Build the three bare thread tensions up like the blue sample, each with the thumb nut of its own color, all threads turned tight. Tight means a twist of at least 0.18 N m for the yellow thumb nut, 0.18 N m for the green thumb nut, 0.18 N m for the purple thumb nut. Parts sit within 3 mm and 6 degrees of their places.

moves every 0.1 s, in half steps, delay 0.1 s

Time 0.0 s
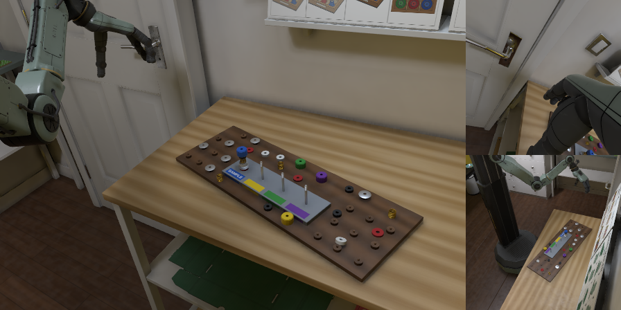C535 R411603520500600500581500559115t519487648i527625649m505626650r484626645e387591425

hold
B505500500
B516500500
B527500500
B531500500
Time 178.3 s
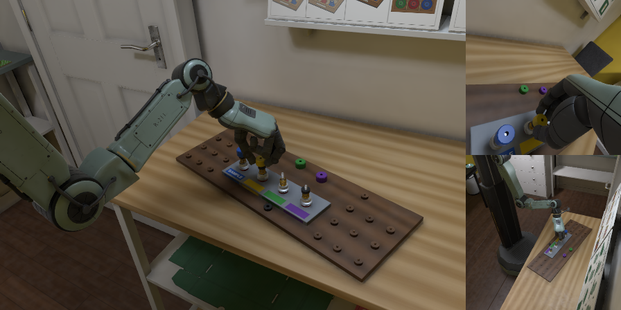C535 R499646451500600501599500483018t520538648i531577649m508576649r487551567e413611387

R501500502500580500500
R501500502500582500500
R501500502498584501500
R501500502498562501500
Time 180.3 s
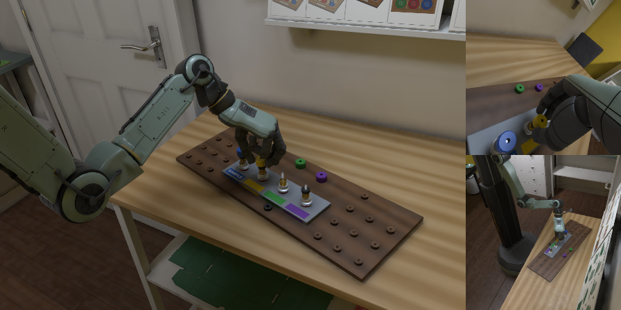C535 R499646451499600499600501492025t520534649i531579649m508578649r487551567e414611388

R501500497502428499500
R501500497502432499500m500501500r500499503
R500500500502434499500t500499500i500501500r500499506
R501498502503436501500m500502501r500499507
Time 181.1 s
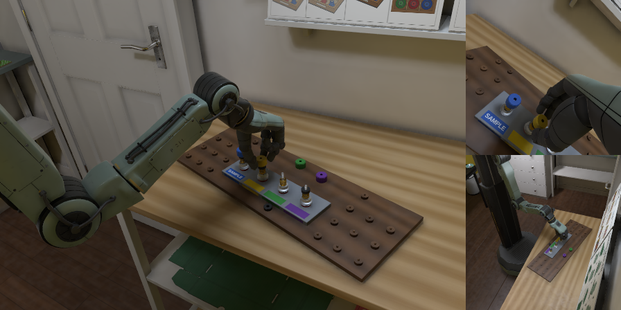C535 R499646451500600499565500576028t520533649i531580649m508580650r487548578e414613379

R500500500500432500500r500500501
R502500499501428502500
R502500499501424502500
R502498499500420500500
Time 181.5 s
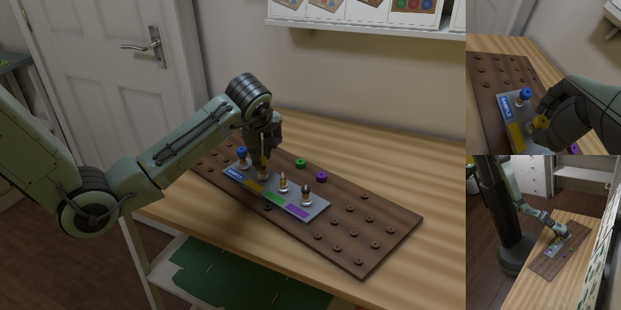C535 R499646451500600500517500599028t520533649i531580649m508580650r487548580e423610381

R502500499498418501500
R501500502499414503500
R501498502499412503500
R500498500498412501500
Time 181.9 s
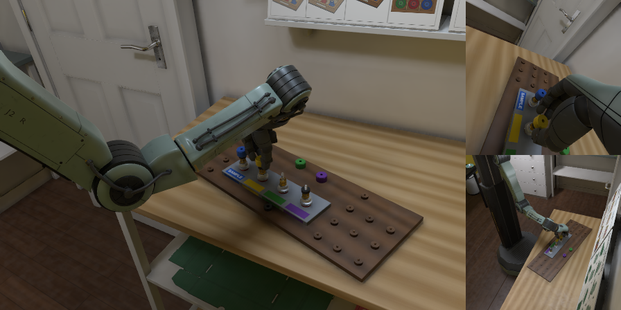C535 R499646451501600500454500589028t520533649i531580649m508580650r487548580e439603387

R500498500498414501500i500501500m500499500
R498498501498440501500t500504500i500498500m500496500
R500498500498476501500i500497501m500495500
Rt500504500m500495500
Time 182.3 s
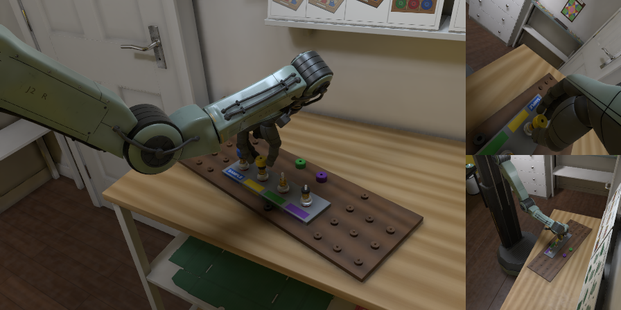C535 R499646451500600500416500555025t520534649i531579649m508577650r487548580e452591397

R500500500500502500500t500499500i500496500m500499500
R500500500500504500500i500494500
R500500500500506500500i500494500
R500500500499528498500t500505499i499498499m500497499
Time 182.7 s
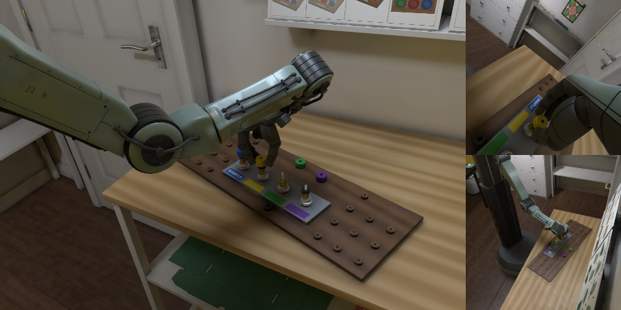C535 R499646451500600500417500556023t519533649i531575651m508576650r487548580e453591397

R500500500499562498500t501513497i499495498m500493498r500501497
R501500497500582500500t502519495i498492497m499491497r500500496
R501500497501588502500t502519495i498491497m499491497
R500500500500588500500m500490496r500500497
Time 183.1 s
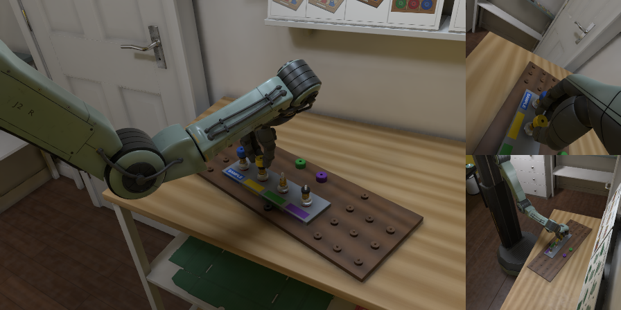C535 R499646451500600500452500588019t519536648i531574650m508575650r487549576e444599391

R500500500502584499500r500500497
R500500500502582499500m500491496r500500497
R499500498500578500500r500501497
R498500501499572498500r500501497
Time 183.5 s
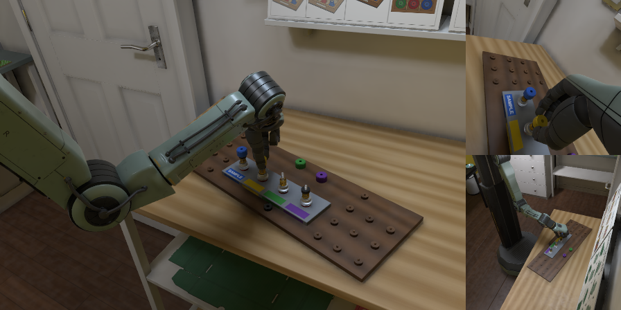C535 R499646451499600500514500599019t519536648i531574650m508575650r487549573e428608383

R500500500499570498500
R500500500500568500500r500501497
R500500500500566500500
R500500500499564498500
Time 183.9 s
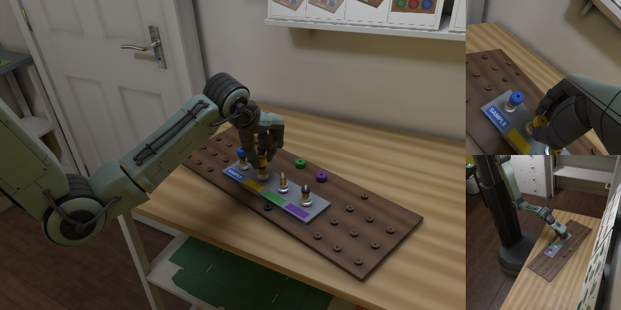C535 R499646451499600500562501578019t520536649i531574650m508575650r487550569e416612380

R500500500499564498500r500501499
R500500500500564500500
R500500500500564500500
R500500500499564498500
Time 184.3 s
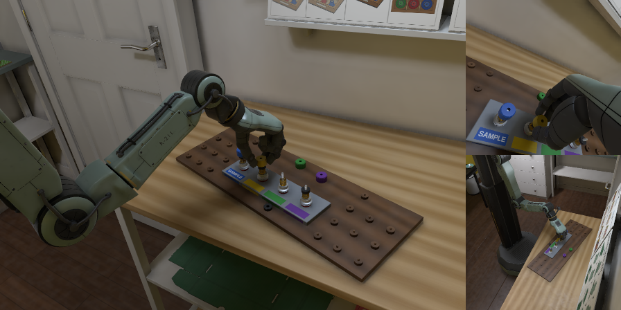C535 R499646451499600500594500534019t520536649i531574650m508574650r487551568e411613381

R500500500499568498500
R500500500500570500500
R500500500500572500500
R500500500498576501500
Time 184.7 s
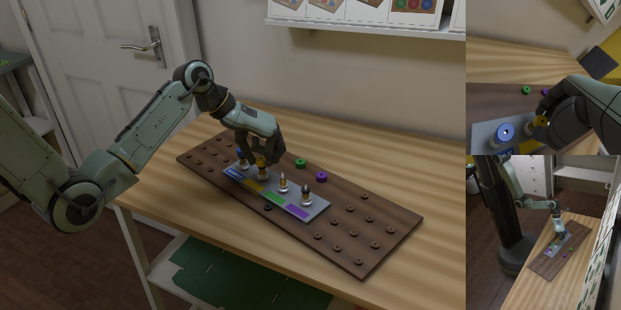C535 R499646451500600501599500489019t520536649i531574650m508574650r487551568e413612386

R500500500498580501500
R500500500498584501500
R500500500500584500500
R500500500500574500500
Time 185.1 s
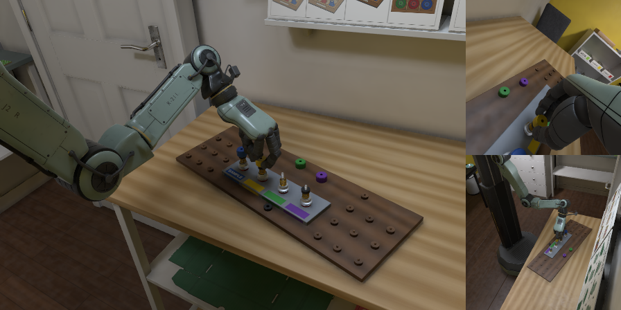C535 R499646452500600501569500428019t520536649i531574650m508574650r487551568e423604403

R500498500498542501500t500518495i499491497
hold
hold
Rt501516495i498492497
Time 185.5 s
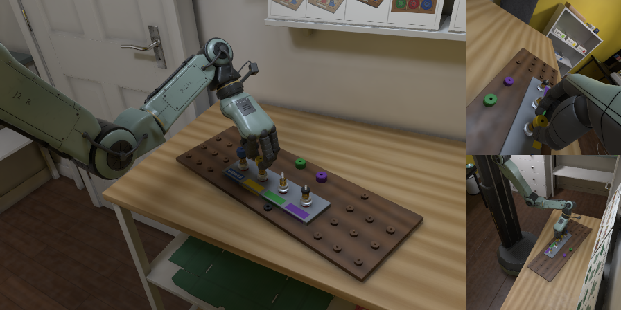C535 R499646452500600500554500416019t519536649i531574650m508574650r487551568e427601408

Rt500507498i499497499m500496499
R500500500500498500500t500499500i500500501m500501500
Ri500501500
R500500500500496500500
R500500500500490500500t500499500i500501500m500501500
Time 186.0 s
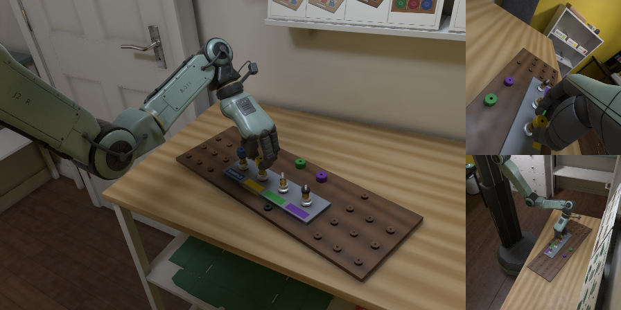C535 R499646452500600500555500417022t519534649i531575651m508576650r487551568e426601408

R500500500500462500500t500498500i500502500m500502500
R499500498500432500500t500496500i500504500m500504500
R498500497502418499500t500498500i500503500
R499500498502416499500i500502500r500498505
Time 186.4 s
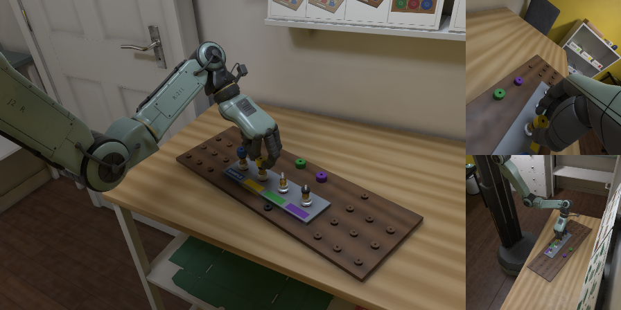C535 R499646452499600499576500435027t519532649i531578650m508578650r487551568e422605401

R500500500502418499500r500499506
R500500500502422499500r500499506
R500500500502426499500r500499506
R501500497502430499500i499500500r500499506
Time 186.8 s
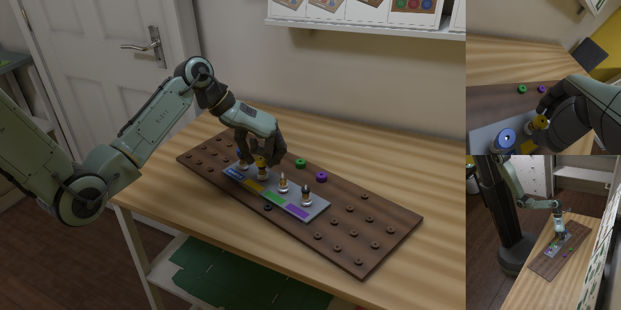C535 R499646451500600500600500491029t519531649i531580650m508580650r487550573e414611388

R501500497502434499500r500499504
R500500500500436500500
R501498502501436502500
R502500499503436501500
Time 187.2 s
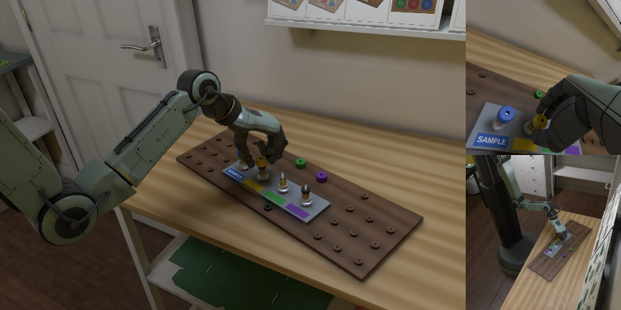C535 R499646451500600499591500542029t519531649i530580650m508580650r487548579e411613381

R502500499503436501500
R499500498501436502500
R502500499500434500500
R503500501500432500500
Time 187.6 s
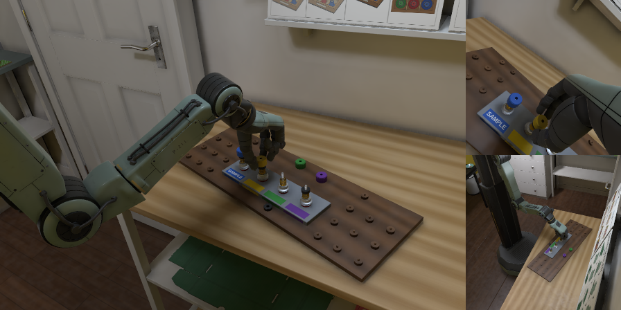C535 R499646451500600500560500580029t519531649i530580650m508580650r487548579e415612379

R500500500501430502500
R500500500501426502500
R502500499499420503500
R502500499498416501500
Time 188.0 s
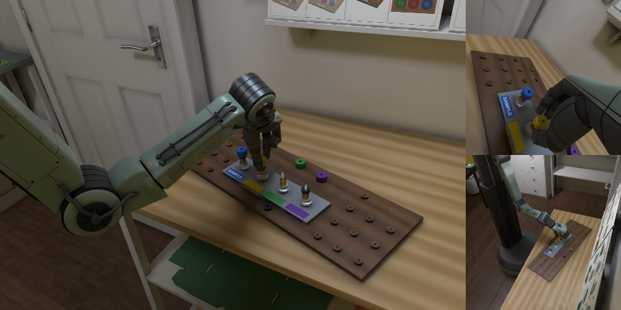C535 R499646451501600500511500599029t519531649i530580650m508580650r487548579e426609382

R500500500498414501500
R500500500498412501500
R501498502499412503500
R501498502499416503500t500501500i500499500m500499500
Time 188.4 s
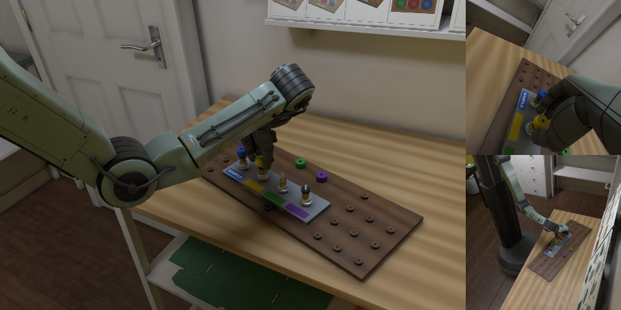C535 R499646451501600500441500581029t519531649i530580650m508580650r487548579e447597392

R500498500498442501500t500504500i500495500m500495500
R499498498498476501500t500505500i500494500m500495500
Rt500505500i500494500m500494500
Rt500499500i500499500m500498500
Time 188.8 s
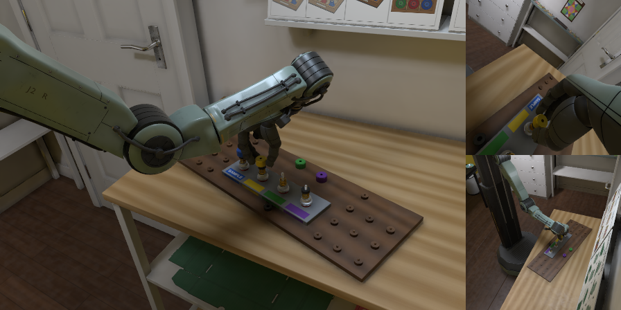C535 R499646451500600500417500556023t519534649i531576650m508576650r487548579e452591397

R500500500499504498500t501506498i500496498m500497498
R500500500500506500500t502514496i499493497m500494497r500500497
R500500500500528500500t502517495i499491497m500493496r500500496
R500500500500560500500
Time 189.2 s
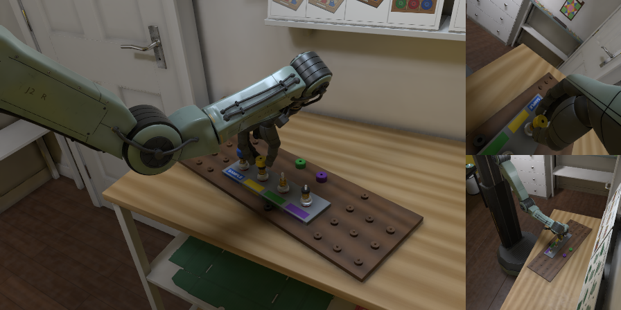C535 R499646451500600500420500560019t519536648i531574650m508575650r487548577e450593395

R499498498500582500500t502516496m499493498r500500497
R499498498500588500500t503518495i498491497m499492497r500500497
R500498500500588500500r500500497
R500500500502586499500r500501497
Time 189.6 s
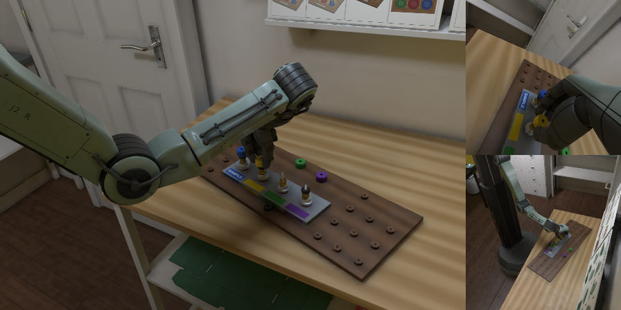C535 R499646451499600499461500592018t518537648i531574650m508575650r487548574e440602388

R500498500501580497500r500501497
R500498500499576498500
R500500500500572500500i498490497r500501497
R500498500502570499500
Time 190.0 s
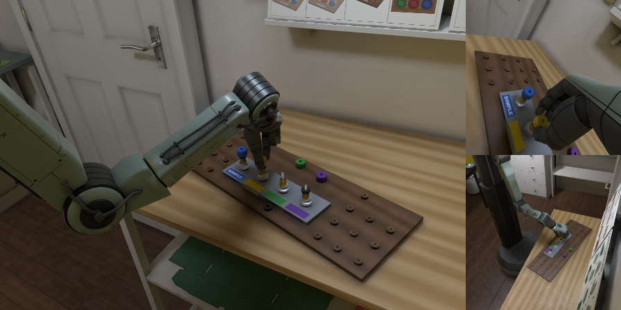C535 R499646451499600499522501598018t519537648i531574650m508575649r487549570e424610382

R500498500501568497500
R500498500499566498500r500502499
R500498500500564500500
R500498500500564500500
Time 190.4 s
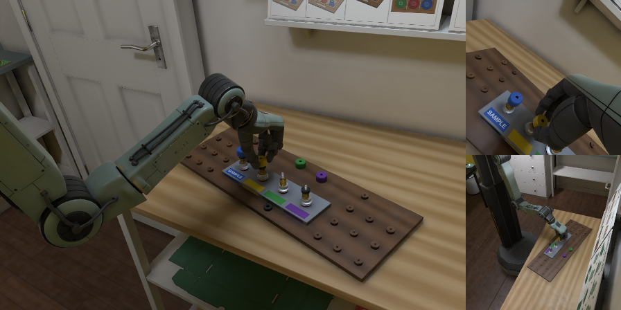C535 R499646451500600500567500574018t519537648i531574650m508575649r487551568e414613379

R500498500499564498500
R500500500499564498500
R500500500500564500500
R500498500500566500500
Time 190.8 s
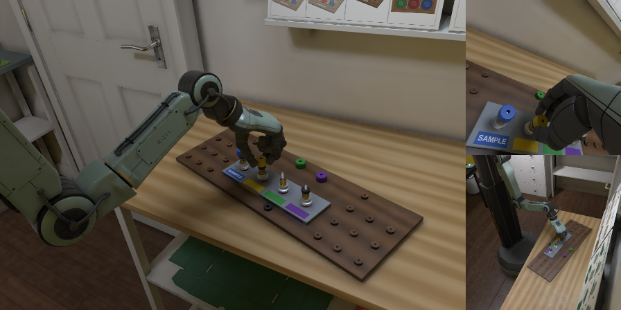C535 R499646451500600500594500534018t519537648i531574650m508574649r487552567e411613381

R500498500498570501500
R500500500498572501500
R500500500498576501500
R500498500498580501500
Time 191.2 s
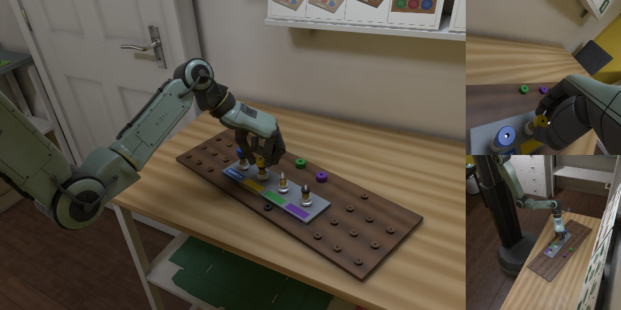C535 R499646451500600500597500475018t519537648i531574650m508574649r487552567e416610392

R500498500498582501500
R502500499500584500500
R502498499500574500500
R499498498498542501500
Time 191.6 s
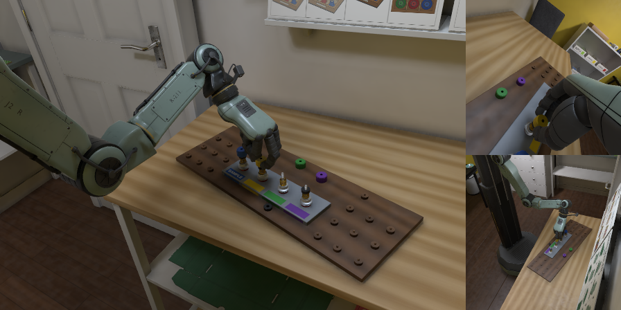C535 R499646452500600501569500428018t519537648i531574650m508574649r487552567e423604403

hold
hold
Rt503516495i498491497
Rt501507498i499496499m500497499
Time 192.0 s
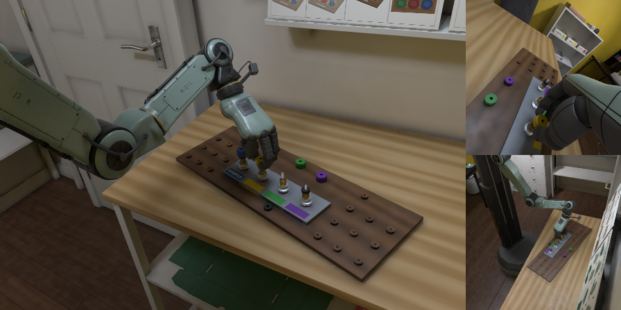C535 R499646452500600500555500416018t519537648i531574650m508574649r487552567e426601408

R500498500500498500500t499500500i501500500m500501500
Ri500501500
R499500498500496500500t499500500m500501500
R500500500500490500500t500500499i499501500m500501500
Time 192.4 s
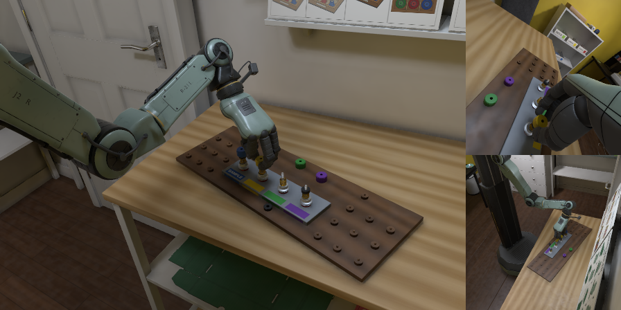C535 R499646452500600500555500417022t519535649i531575650m508576650r487552567e426601408

R500500500500462500500t500499500i500502500m500502500
R499500498500430500500t500497500i500503500m500503500
R499500498502416499500
R499498498502416499500t500499500i500502500m500502500r500499503
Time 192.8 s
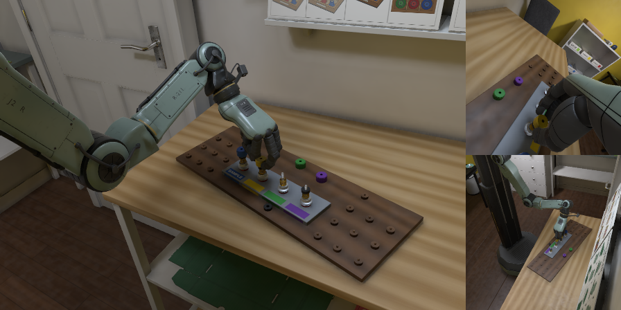C535 R499646452500600499576500436025t519533648i531578650m508578650r487552567e422605401

R499500498502418499500r500499506
R500500500502422499500r500499506
R500500500502428499500r500499506
R500500500502430499500r500498505
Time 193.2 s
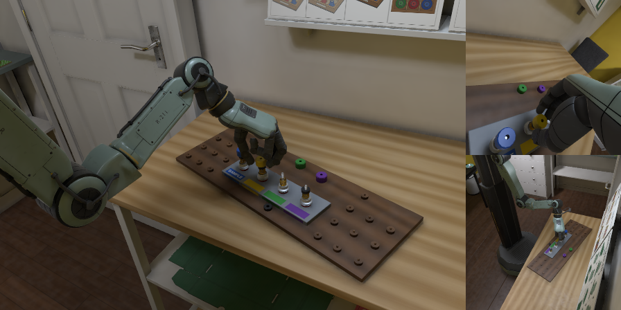C535 R499646451500600499600500492028t519532648i531580650m508580650r487551573e414611388

R502500499500432500500t501500500r500498505
R502500499501434502500
R500500500503436501500
R500500500503436501500r500500501
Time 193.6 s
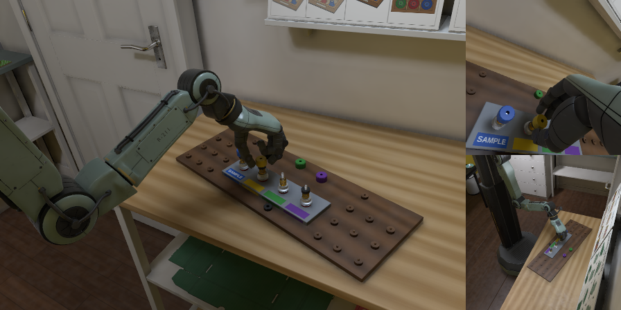C535 R499646451500600499591501542028t519532648i531580650m508580650r487548579e412613381

R500500500503436501500
R502500499500436500500
R502500499500434500500
R502500499501432502500
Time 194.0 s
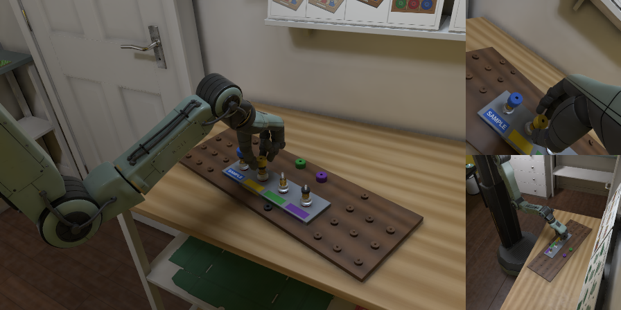C535 R499646451500600499560500580028t520532648i531580650m508580650r487548580e415612379

R500500500501430502500
R500500500501426502500
R500500500499420503500
R503498501498416501500
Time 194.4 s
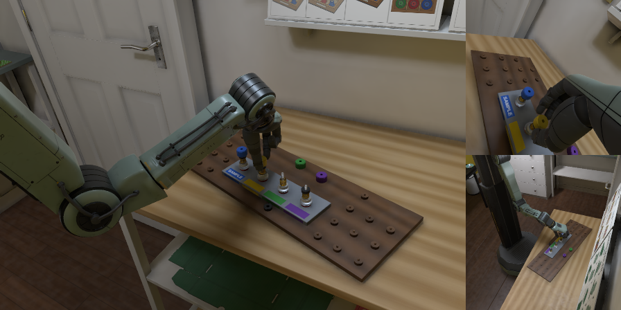C535 R499646451501600500511500599028t520532648i531580650m508580650r487548580e426609382

R503498501498414501500
R502500499499412503500
R500500500499414503500
R500498500498416501500i500499500
